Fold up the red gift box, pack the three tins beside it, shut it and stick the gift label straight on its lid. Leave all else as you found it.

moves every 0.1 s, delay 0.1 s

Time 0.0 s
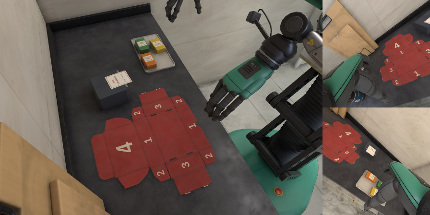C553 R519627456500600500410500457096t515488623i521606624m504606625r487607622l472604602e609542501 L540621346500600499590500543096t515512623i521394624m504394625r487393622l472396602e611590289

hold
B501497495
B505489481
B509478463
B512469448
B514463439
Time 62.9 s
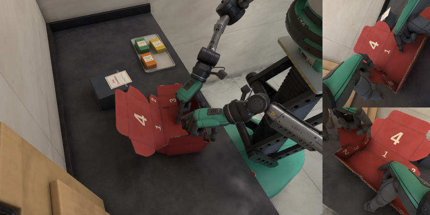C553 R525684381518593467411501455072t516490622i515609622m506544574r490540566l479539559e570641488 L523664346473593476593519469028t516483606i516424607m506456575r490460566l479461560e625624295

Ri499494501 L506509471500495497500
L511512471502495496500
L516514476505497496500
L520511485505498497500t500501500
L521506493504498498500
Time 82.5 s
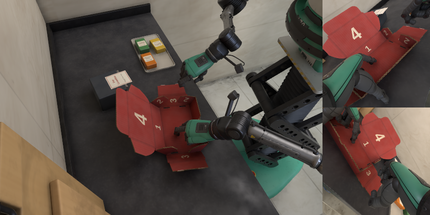C553 R523672408478597511415486449028t516517607i516576607m506544575r490540566l478539560e573637499 L526682359505597523597501477096t515512623i524395624m506393625r490460566l479461560e620629299

R477528524483496487500
R482529519486497490500
R491525507
R497522500e503502500 Lm498504502
R498518499
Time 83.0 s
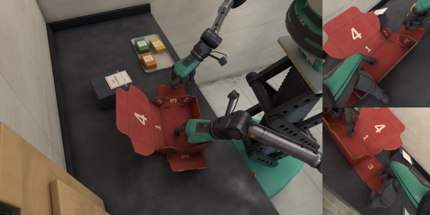C553 R517685414490599493416488448028t516517607i516576607m506544575r490540566l478539560e577633509 L526681359505597523597501477096t515512623i524395624m506393625r490460566l479461560e620629299

R497513500
R497510499
R494509500
R491509500
R489509500t501500500 Lm499506503
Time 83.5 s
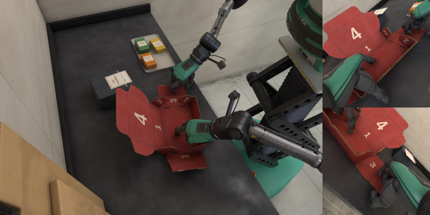C553 R516687414490599494416488448028t516517606i516576607m506544575r490540566l478539560e577634507 L526682359505597523597501477096t515512623i524395624m506392625r490460566l479461560e620629299

R489509500 Lm499507503
R490509500
R491509500
R491509500t499502500
Lm499508502
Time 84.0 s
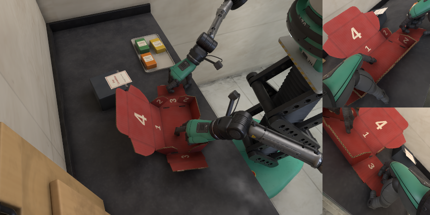C553 R514687414491599494416489448029t518516607i516576607m506544575r490540566l478539560e575634506 L526681359505597523597501478096t515512623i524395624m506391625r490460566l479461560e620629299

R493509500t498503499 Lm499509502
hold
R494508500t497503499
R494507501 Lm499510503
R494506501
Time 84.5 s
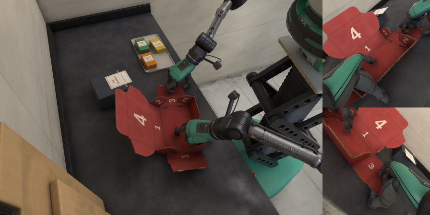C553 R513687414491599494416489448028t517517607i516576607m506544575r490540566l478539560e575634506 L526682359505597523597501478096t515512623i524395624m506391625r490460566l479461560e620629299

R495504501t497503499 Lm499511503
R496503500
R496501500 Lm499512503
R496499500501500501500
R496495499502501502500 Lm498512503
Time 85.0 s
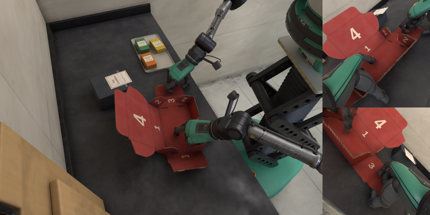C553 R513687414490599494415488448027t515518606i516576607m506544575r490540566l478539560e575634506 L526682359505597523597501478096t515512623i524395624m507392625r490460566l479461560e620629299

R497490498504501503500t499501500
R497485497505500504500 Lm498512503
R497481494506500504500 Lm498513503
R498478491507501505500t499501499
R499477487508500506500t499501499
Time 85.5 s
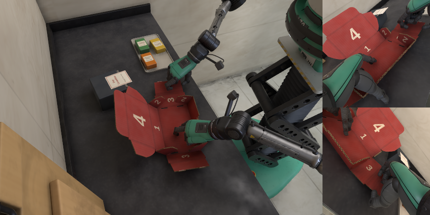C553 R512680412483599504416488448028t515518607i516576607m506544575r490540566l478539560e573634503 L525682359505597523597501478096t515512623i524395624m506392625r490460566l479461560e620629299

R499476483509499507500t500501499 Lm498514503
R500478480508498507500e484501479
R501481478507498507500t501501499e485501478
R501485476505497506500 Lm499515503
R501487475503497505500t501501499
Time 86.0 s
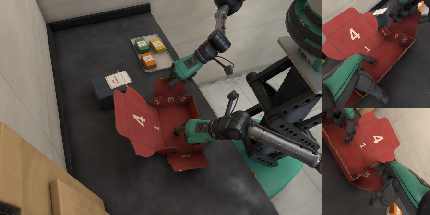C553 R513669403471595515419484443028t515517607i516576607m506544575r490540566l478539560e566635493 L525682359505597523597501478096t515512623i524395624m506392625r490460566l479461560e620629299

R501491475501497503500
R500494476499497502500t501502499 Lm499516504
R500498479499497501500
R499500483499497501500m500499499 Lm499517504
R498501488 Lm499518503
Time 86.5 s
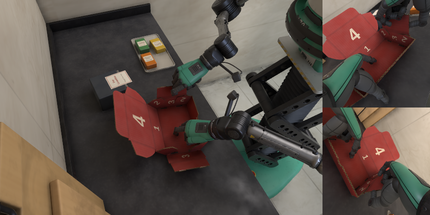C553 R515666392467593513423482439028t516517607i516576607m506544575r490540566l478539560e564637484 L525681359505597523597501478096t515512623i524395624m506391625r490460566l479461560e620629299

R497501495
R496500505500501500500
R495501516500503499500 Lm499519503
R494505525501504498500e504495519 Lm499519502
R495509530501505498500t500502499e506495523
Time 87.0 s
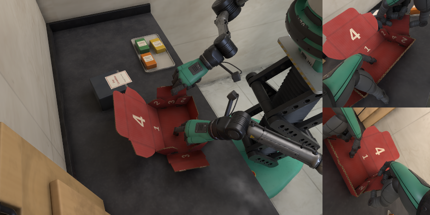C553 R514667397468594515421483441027t517518606i516576607m506543574r490540566l478539560e565636488 L525682359504597523597501478096t515512623i524395624m507393625r490460566l479461560e620629299

R501513530499504496500e510497527 Lm498519502
R508514527496503494500e514498527
R514509519496502495500t500499500e513499522 Lm498514503
R516503511498502497500t499498501e510499514 Lm498513503
R511501504 Lt499499500
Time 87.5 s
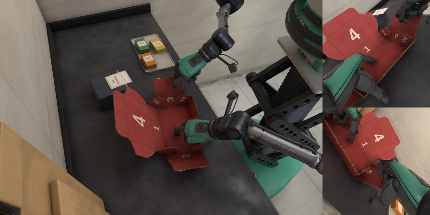C553 R519672409476596512417486445026t517519606i516576607m506543574r490540566l478539560e570635500 L525681359505597523597501478096t515513623i524395624m507397625r490460566l479461560e620629299

Lm498512503
Lm498512503
Lm498511503
Lt500499500
Lt501499500m498510503
Ri500501501
Rt501498504i500504507m499500506 Lt501501500m497509503
Rt503490513i501514515m499505523 Lt500504499
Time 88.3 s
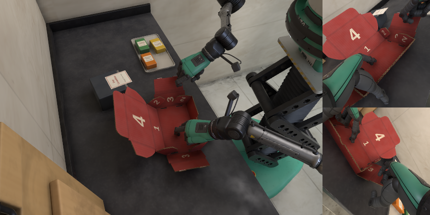C553 R520672409476596512417486446028t516517607i516577608m506543574r490540566l478539560e571635500 L526681359505597523597501478096t515512622i524395624m507396625r490460566l479461560e620629299

Rt499480517i503524515m499528544 Lt500505498m497508503
Rt498475511i506522509m500552544 Lt500500501
Rt498481503i506513502m499557526 Lt500497502m498507503
Rt500491500i505504500m502532507
Rt500497500m501517499 Lm498506503
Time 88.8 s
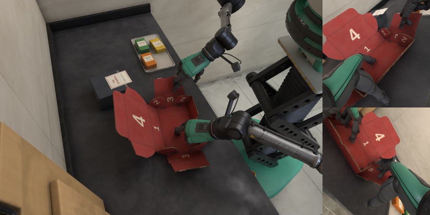C553 R520672409476596512417486446096t515490623i522605625m505597626r490540566l478539560e571635500 L526681359504597523597501477096t515513623i524395624m506396626r490460566l479461560e620629299

Rt500499500 Lm498506502
Ri500501500 Lm498505502
R498500500500499500500t500504501i500497501m500496500 L504511500499499493500
R495499498500495499500t500509501i500491501m500489500 L502499501499497493500m498505502
R491497495500490498500t500511501i500488500m500488500 L499484502500496493500m498505502
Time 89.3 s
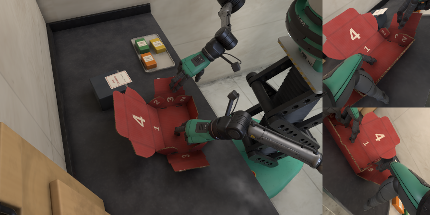C553 R520671409476596512418486445096t515491624i524603625m506603625r490540566l478539560e571634500 L526681359505597523598500479096t515512623i524395624m506395626r490460566l479461560e620629299

R487494492501485498500t500512500i500490499m500488500 L498466500m498505501
R485491491501481498500t499511500i500491499m500488500 L500457497500498498500m501497499e493484490
R485491491501479497500t499511500i500488500m500488500 L503471497500495501500m502495498
R484492490501479497500t500513500i500486500m500488500 L503488498501491503500m502495498
R484492490500480497500t500511500i500487500m500488500 L504498499502485504500
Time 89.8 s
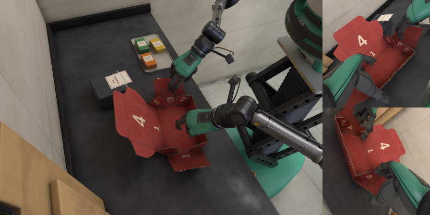C553 R513668404478597506438491422060t515509625i524584625m506584625r490540566l478539560e564627501 L526667358506597523599497487096t515512623i524395624m506396626r490460566l479461560e619625296

R484492490500480497500t500497500i500488500m500488500 L504498498502481505500
R484492490501479498500t500501500i500499500m500498500l501500499 L505498499502480506500
R484492490501479498500t501511498i500496499m500497498r500501498l501500498 L504498499502480507500
R485492490500480497500t500506500i500497500m500497500r499500500l501500500 L502498498502480507500
R485492491500480497500t500505500r500500501 L502499497503480507500
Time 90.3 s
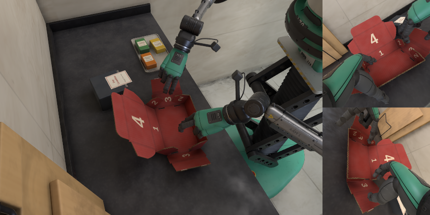C553 R504664399481598500471495404038t515520624i524572625m506573624r490540565l479539559e556620497 L527666358486596526597508521096t515512623i524395624m506394625r490460566l479461560e627629298

R484492490501479498500t500503501r500500501l500500501 L502502494506482509500
R484492490501479498500t500505500i500499500m500499500 L502506492509485512500
R484491489501479497500t501514497i499494499m500494498r500500497l500500498 L501508489510486513500
R485493490501480497500t500504499i500499500m500498499r500500499l500500499 L501507489510487512500
R488500492500484498500t499498500i500502500m500501500r500500501l500500501 L500506491508489510500e522509513
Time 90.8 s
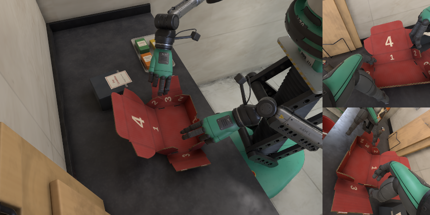C553 R496660393487599495508496400022t516529623i523566625m506566624r490540565l479539559e548616483 L527667354460586531584520551096t515512623i524395624m506394625r490460566l479461560e640635304

R492508495500489499500l500500501 L500505493505492508500
R496513497500494500500r500500501 L500502497503495504500
R499513499
R500509501 L500500500500500500500
hold
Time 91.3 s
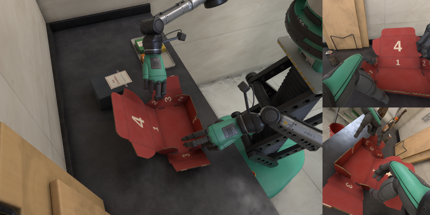C553 R493664391489599494522496403030t515524624i523570625m506569625r490540566l479539560e547617477 L526668351449580533576523561096t515512623i524395624m506394625r490460566l479461560e644637307

hold
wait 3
R501500500 L501499501
R502499500 L501499502
hold
hold
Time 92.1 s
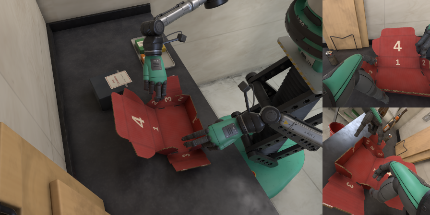C553 R493664391489599494522496402030t515524624i523570625m506569625r490540566l479539560e547617478 L527668352450580533576523560096t515512623i524395624m506394625r490460566l479461560e644637308

hold
R496511500499496500500
R493521500499493500500
R494524499499495500500
R497519499t500502500i500499500m500498500
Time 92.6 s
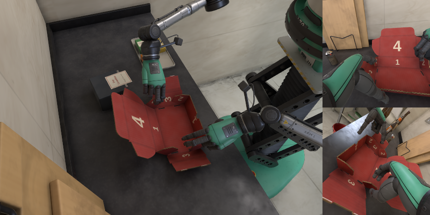C553 R492671391490599492528495404030t515524624i523570625m506569625r490540566l479539560e547619473 L527668352450580533576523560096t515512623i524395624m506394625r490460566l479461560e644637308

R500511500t500505500i500496500m500496500
hold
Rt500504500i500496500m500496500
Rt500503500i500496500m500496500
Rt500503500i500496500m500496500
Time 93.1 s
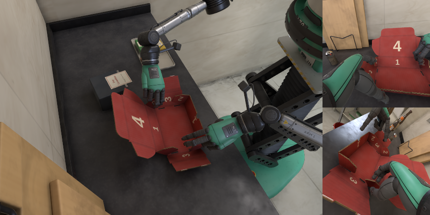C553 R492674391489599492528495404019t515530624i523564625m506563625r490540566l479539560e548620473 L527668352450580533576523560096t515512623i524395624m506394625r490460566l479461560e644637308

Rt500503500i500496500m501496500
Rt500503500i500496500m501496500
Rt500503500i500496500m500496500
Rt500503500i500496500m500496500
Rt500504500i500496500m500496500
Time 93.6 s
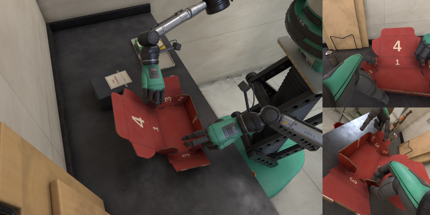C553 R492674391489599492528495404008t515534624i523558625m506557625r490540566l479539560e548620473 L527668352450580533576523560096t515512623i524395624m506394625r490460566l479461560e644637308

Ri500496500m500496500
Rt500504500i500496500m500496500
Rt500504500i500495500m500496500
Rt499500500i500498500m500499500
Rt501510496i499496498m499495497r500500498l500500499
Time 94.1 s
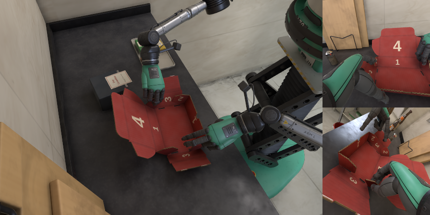C553 R492674391489599492528495404001t515537625i524553626m507553626r490540566l479539560e548620473 L527668352450580533576523560096t515512623i524395624m506394625r490460566l479461560e644637308

Rt502520491i498493496m499491494r500500497l501500497
Rt504527488i497489495m499488493r500500497
R501500500500500502500i497489495r500500497l501501497
R506502501499502513500t503524489i497488495m498488494r500500497e506505525
R513505502497504524500r500500497l500500498e514510544
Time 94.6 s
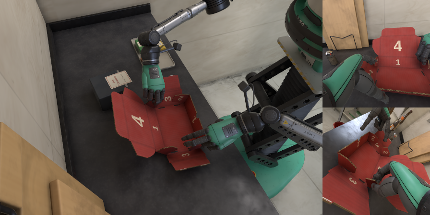C553 R492674391482598491527497404000t516540623i522553625m508553625r490540562l479540556e549620477 L527668352450580533576523560096t515512623i524395624m506394625r490460566l479461560e644637308

R517508504496504529500r500500497l500500498
R517510503495504530500
R514513502495505528500m500487493r500501497l500501498 L494503501500497500500
R512515501495505525500 L488506501500495500500
R509516501496504521500 L485507500501496499500
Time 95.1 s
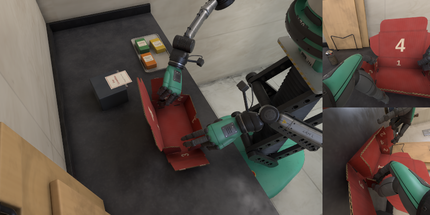C553 R498677391436576487520500402000t515540623i522552625m509552624r490541558l479541553e561629494 L525669352448580531574523563096t515512623i524395624m506394625r490460566l479461560e642640310

R506516501497503516500r499501499l500501498 L484506498502499498500
R502512502498501509500 L484505496502500497500
R500509501 L486505496502500497500
Ri499489495r500501499 L488505497503500497500
R499508502501501499500 L491505498503500497500t500498501
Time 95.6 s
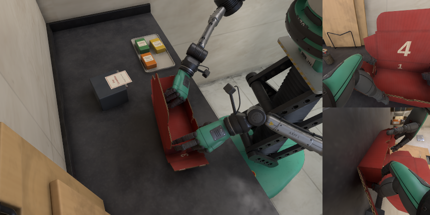C553 R500679391424564485518499402000t514540623i522552625m508552624r490542557l478542551e568635496 L518672351452581534575517564096t515514622i524395624m506394625r490460566l479461560e636642311

L494506498503499496500
L496508499504499495500t500496501
L497509499504500495500
L498510499504500496500t501495502
R499508501
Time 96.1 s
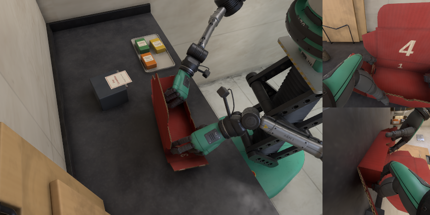C553 R500679391424563486518499402000t514540623i523552625m508552624r490542556l478542551e568635496 L516674351457581539575509565096t515514622i526393624m506394625r490460566l479461560e633642311

L498509500501500497500t500495502
Rt505525489m496487493r500501499 Li496502501
Lt500495501i496503501
R498501499500500500500 Li495503501
Lt500496501i495504501
Li494506502
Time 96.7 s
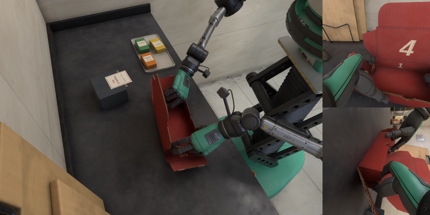C553 R500679391424563485518499402000t515540624i523552625m509552625r490543556l478542551e568635496 L516674351456581539575509565096t515512623i526390623m506394625r490460566l479461560e633642311

hold
Li494508503
R499501499500500500500t504525488i498490496m496487492 Li494509503
Li493509503
Li493510503
Lt502496501
